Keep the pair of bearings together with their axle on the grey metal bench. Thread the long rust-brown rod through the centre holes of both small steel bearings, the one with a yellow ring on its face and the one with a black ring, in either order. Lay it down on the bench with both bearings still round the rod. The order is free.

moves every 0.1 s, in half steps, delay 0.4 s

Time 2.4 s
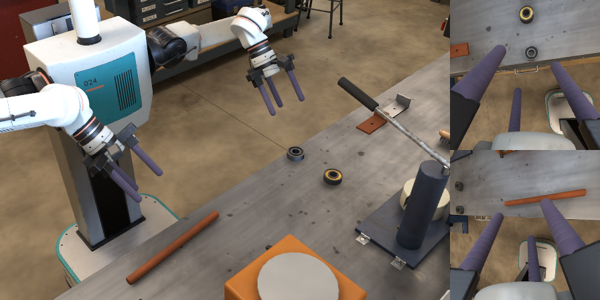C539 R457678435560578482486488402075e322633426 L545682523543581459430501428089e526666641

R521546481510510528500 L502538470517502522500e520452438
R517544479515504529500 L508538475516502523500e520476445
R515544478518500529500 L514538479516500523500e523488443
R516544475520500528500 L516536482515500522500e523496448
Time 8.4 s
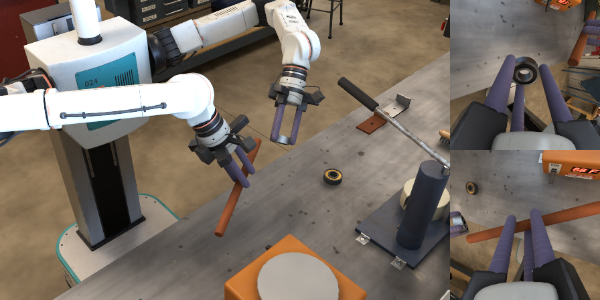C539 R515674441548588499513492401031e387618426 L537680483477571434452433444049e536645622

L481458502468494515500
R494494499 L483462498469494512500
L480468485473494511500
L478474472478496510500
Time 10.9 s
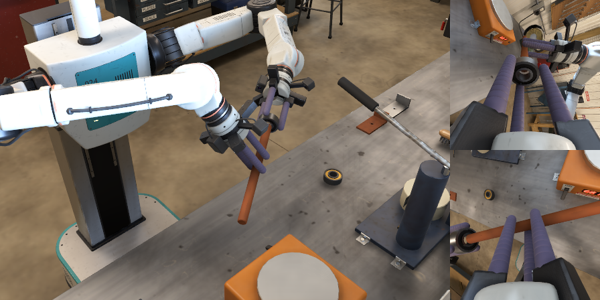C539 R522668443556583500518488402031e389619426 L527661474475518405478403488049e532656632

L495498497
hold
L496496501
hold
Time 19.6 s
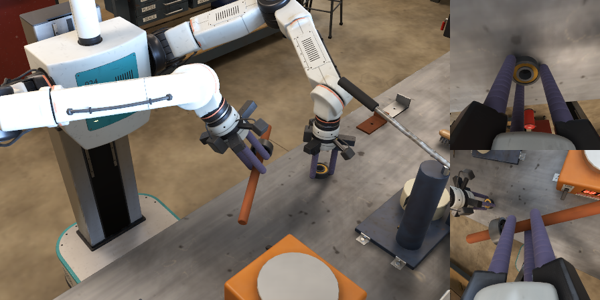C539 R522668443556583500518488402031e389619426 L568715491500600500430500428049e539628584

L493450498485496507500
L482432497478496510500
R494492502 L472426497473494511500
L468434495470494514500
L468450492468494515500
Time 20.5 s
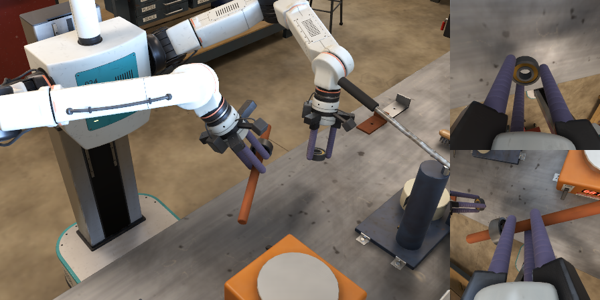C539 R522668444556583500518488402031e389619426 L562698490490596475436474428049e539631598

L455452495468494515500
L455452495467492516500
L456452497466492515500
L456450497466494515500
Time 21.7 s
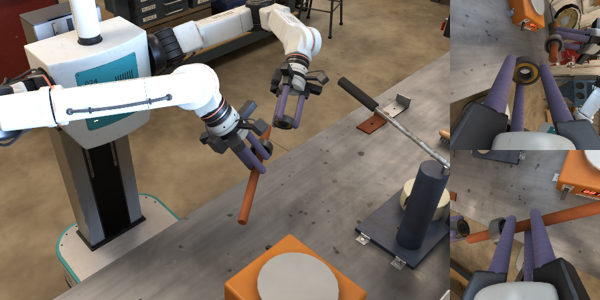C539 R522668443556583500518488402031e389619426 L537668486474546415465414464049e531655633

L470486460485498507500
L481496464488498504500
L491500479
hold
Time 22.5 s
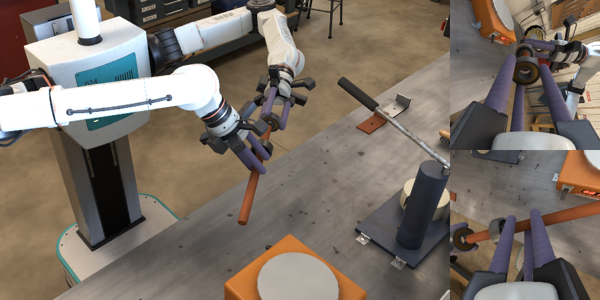C539 R523668443556583500518488402031e389619426 L528661475476518405477403488049e531657634

hold
L493496501
hold
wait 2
L493498498
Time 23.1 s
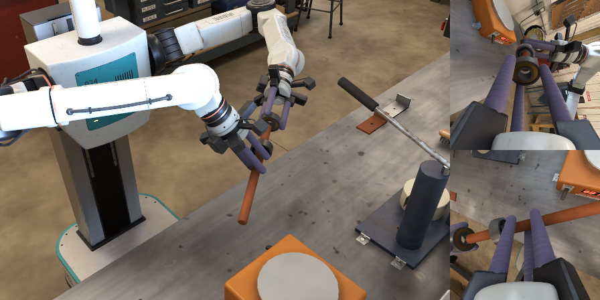C539 R522668443556583500518488402031e389619426 L528661475476518405477403488049e531657634

L492498493
L492498493
L492498493
L492498493
L494498492e506486488
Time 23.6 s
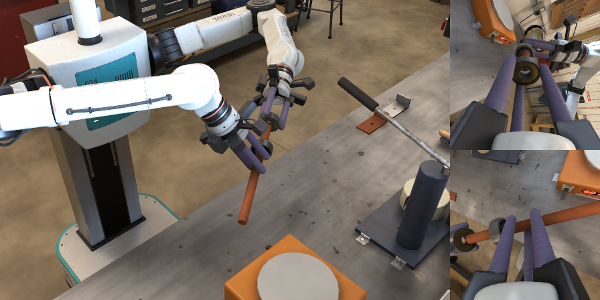C539 R522668443556583500518488402031e389619426 L528661475476518405477403488049e532657633

L494498492
L494496492
hold
hold
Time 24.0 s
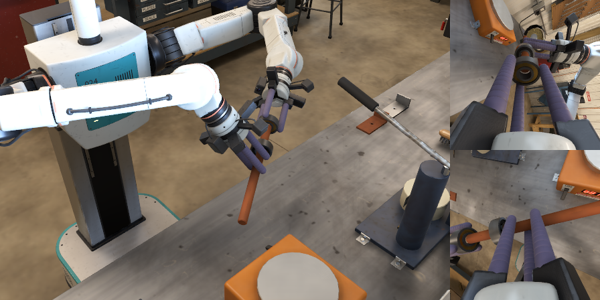C539 R522668443556583500518488402031e389619426 L527662473476518405477403488049e532656632

hold
hold
hold
hold
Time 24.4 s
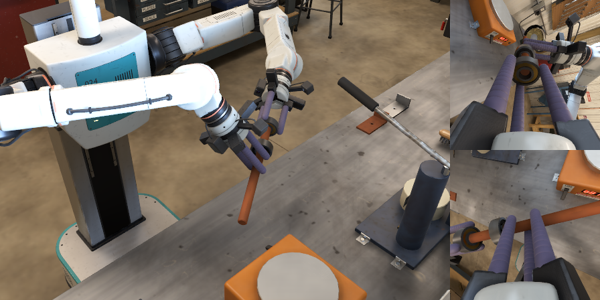C539 R522668443556583500518488402031e389619426 L527662471476518405477403488049e533654630

L497496502
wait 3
L489500483
L485502466
L485504456
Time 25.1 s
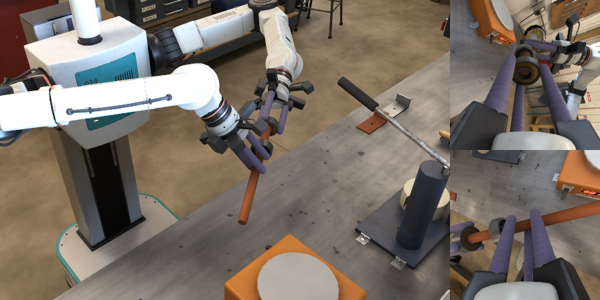C539 R522668443556583500518488402031e389619426 L527662472476518405477403488049e533654631

L485506456
L487504464
L490500475498498501519
L493498488
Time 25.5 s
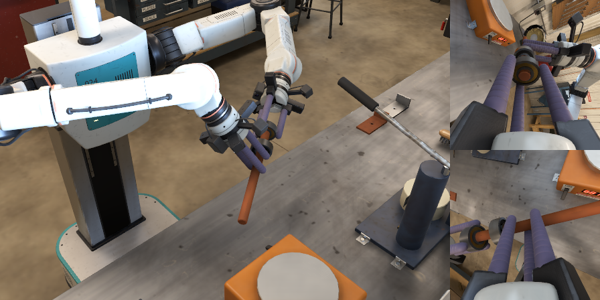C539 R522668443556583500518488402031e389619426 L525663467475518405477403488049e535652627

L495498497500500500500
hold
hold
R496492501502500499500
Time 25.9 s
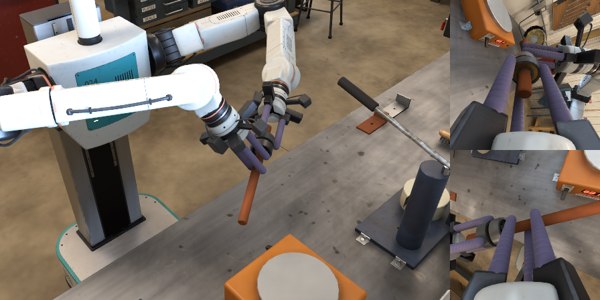C539 R522668443556583500518488402031e389619426 L524664459476517404478403488050e538649618

hold
hold
L501492527
R492494499 L509488557
R480502498500504500500 L516482577
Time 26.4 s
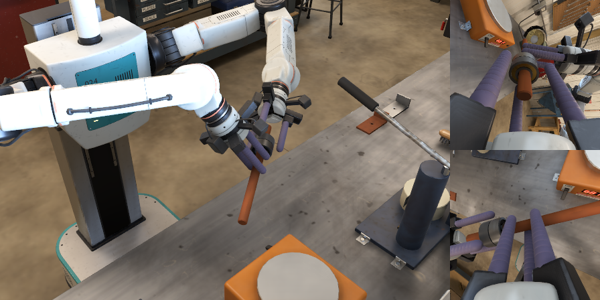C539 R522668443556583500518488402031e389619426 L524664459476517405478403488068e538648618

R468514492501508504500 L516480584
R451530483501512507500 L514480578506500495500
R440540476502514509500 L512482567511498491504
R434544476502516509500 L509486549516494488500
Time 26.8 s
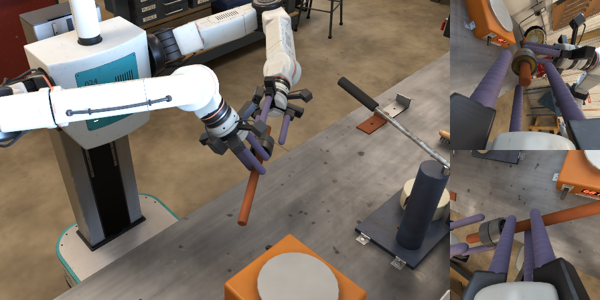C539 R522668443556583500518488402031e389619426 L526663467476517404478403488068e536651624

R436540477502516509500 L507490538522492485507
R434542478502516509500 L509488534525492483500
R433546477502516509500 L510488535526490482503
R430548477503516510500 L509486534528490480500
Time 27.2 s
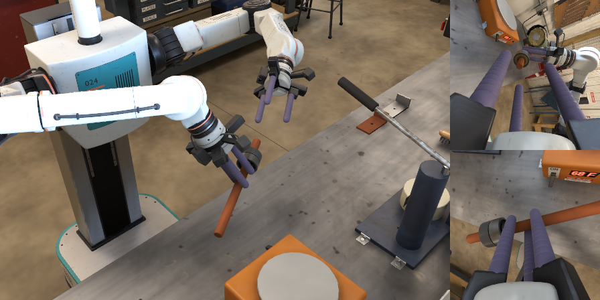C539 R510678438550586494507489401031e381619424 L530659484480525405473406481070e527661640

R430546477502518512500 L509486534528490480500
R432546475502518512500 L508486532526490482500
R431546478502518512500 L508486532523492484503
R442538482502516509500 L506488526520492487500
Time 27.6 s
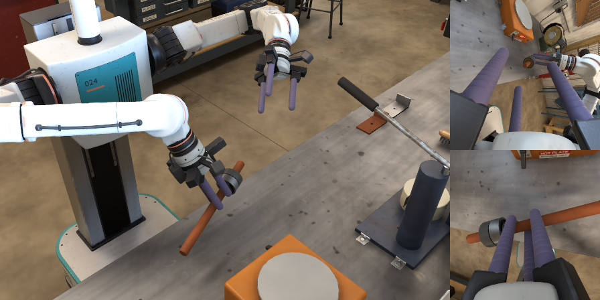C539 R496690433543590490496491401031e372621421 L533657491491544411463415462078e527660641

R457526488502514509500 L503492520514494489500
R470520491501510507500 L500494513508498494500
R478516495500506503500
R481516495501504502500 L498498501502500499500
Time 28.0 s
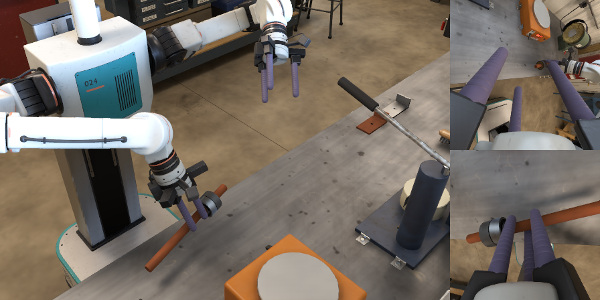C539 R482701428534593485483491402031e365623420 L535655498503559419457428446081e527656639

R483516495501504502500
R489518499501504502500
R494518502500504503500 L496498501
R497510502
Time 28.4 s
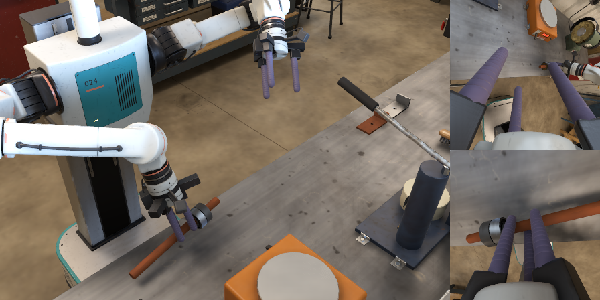C539 R477707426529594484477490403031e364624419 L536654500505562422455431443081e528655639

R496498501500502500500
R494496502 L496496501
R496496501
hold
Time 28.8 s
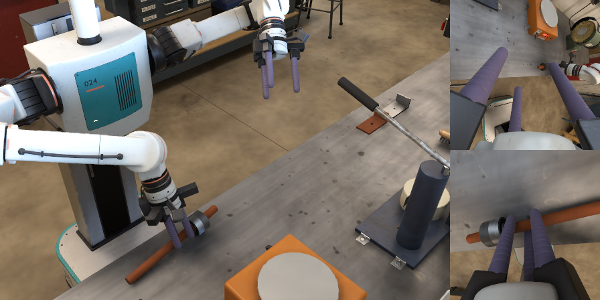C539 R476711426527595483475490404031e365625419 L536654499506562422455432443081e528655639

hold
hold
L497500500
hold
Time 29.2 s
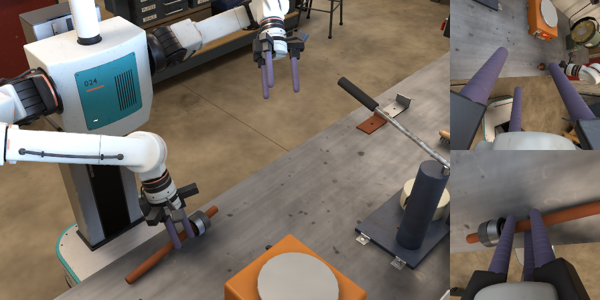C539 R476711426527595483474490404031e365625419 L536654500506562422455431443081e528655639

hold
R497502500500498500520
hold
hold
R497498502
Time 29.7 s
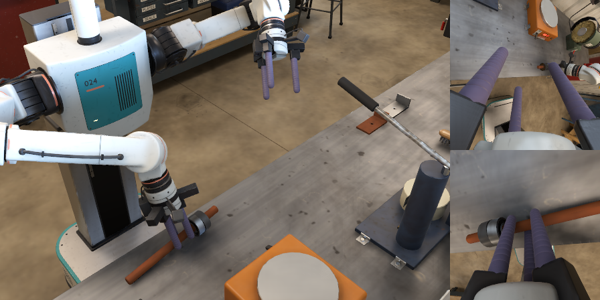C539 R476711426527595483474490404031e365625419 L536654499506562422455431443081e528655639

hold
R493480503
R485454507500500500506
R477432513496500495500
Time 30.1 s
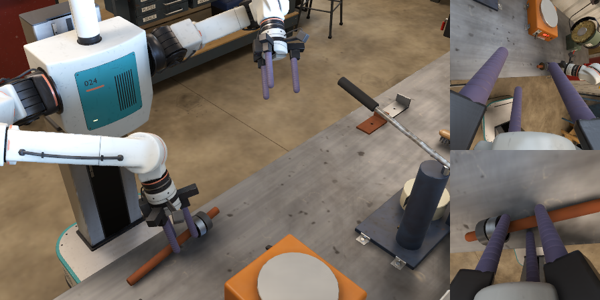C539 R476712426527595484475490404051e365625419 L536654499506562422455431443081e528655639

R471424518491502489508
R471422518485502481500
R472424520480500475505
R474434518481500477500
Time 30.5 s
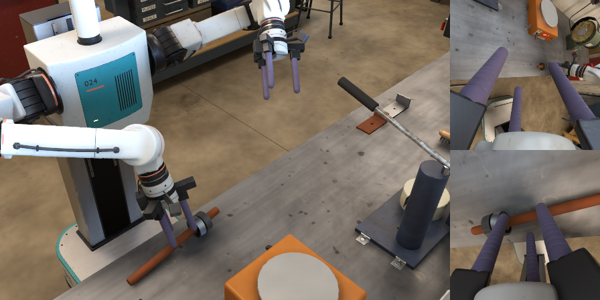C539 R474705427528595483475490404057e363623420 L536655499505562422455431443081e528655639

R478448515486500483500
R488470507493500491500
R494490502498500497500
L500498500
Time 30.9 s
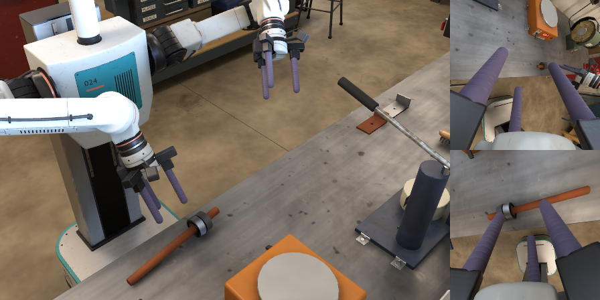C539 R468689431542586472472483406070e350619423 L536654500505562422455431443081e528655639

hold
hold
hold
R498498501
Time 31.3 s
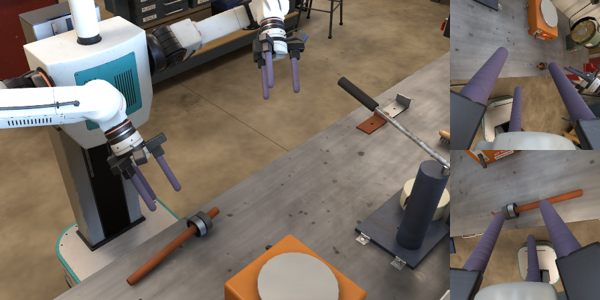C539 R466683432547582467471480407070e343618425 L536654499506562422455431443081e528655639

hold
R498498501
hold
hold
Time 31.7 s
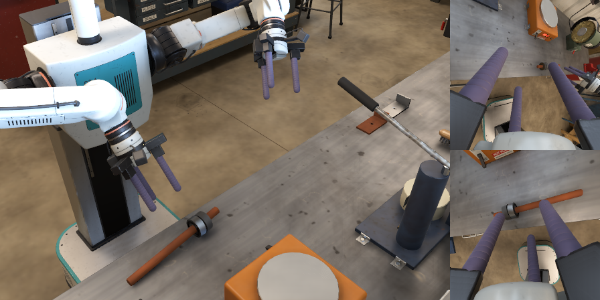C539 R466683432547582467471480407070e343618425 L536654499506562422455431443081e528655639

hold
hold
hold
hold
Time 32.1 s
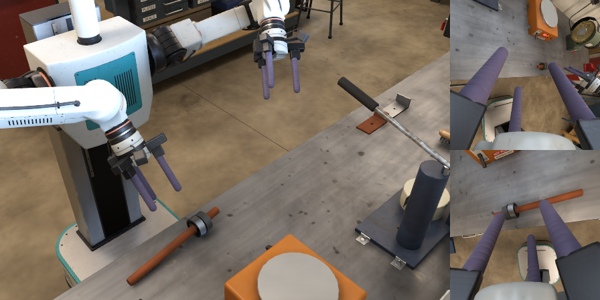C539 R466683432547582468471480407070e343618425 L536654499506562422455431443081e528655639

done
